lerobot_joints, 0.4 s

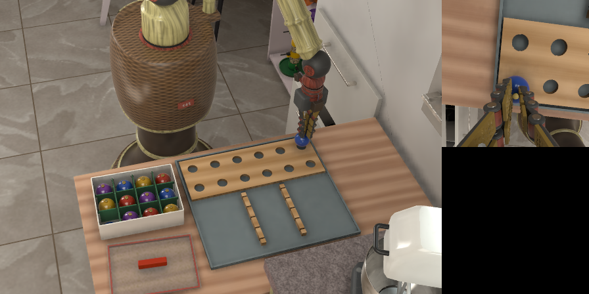R joints -27 29 24 94 1 34 26, 546 264 93, -1 0 -100, 1 -100 0, 9. Torso joints 202. Base. Camera 1717 -641 1557, -61 31 -73, 43 90 3
{"j1.pos": -26.9, "j2.pos": 28.5, "j3.pos": 23.6, "j4.pos": 93.9, "j5.pos": 0.8, "j6.pos": 33.8, "j7.pos": 25.6, "grip.pos": 7, "t1.pos": 202.2, "forward.pos": 0.0, "left.pos": 0.0, "turn_left.pos": 0.0}

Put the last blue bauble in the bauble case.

{"j1.pos": -23.9, "j2.pos": 22.9, "j3.pos": 22.1, "j4.pos": 96.7, "j5.pos": 0.6, "j6.pos": 38.3, "j7.pos": 18.9, "grip.pos": 5, "t1.pos": 202.3, "forward.pos": 0.1, "left.pos": 0.1, "turn_left.pos": 0.0}
